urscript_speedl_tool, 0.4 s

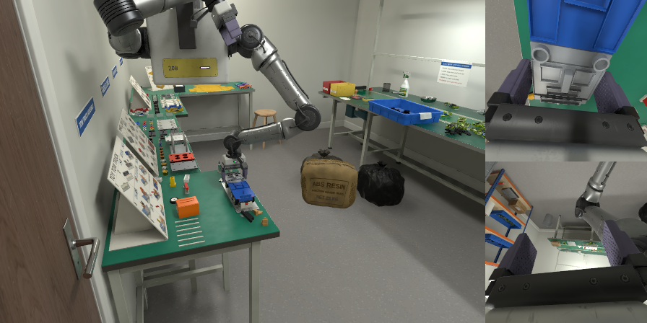R -34 28 1125, 43 89 -14, -20 25 95, 94. L -45 616 1244, 0 100 0, -96 0 -28, 87. Base. Camera 674, 0 40 92, 100 1 0

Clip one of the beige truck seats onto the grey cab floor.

speedl(in_tool([0.000, 0.000, 0.000, 0.00, 0.00, 0.00]), a=5) # right
rq_move(0) # right
speedl(in_tool([-0.002, -0.002, -0.008, 0.00, 0.00, 0.00]), a=5) # left
rq_move(2) # left
set_base([0.000, 0.000, 0.000])
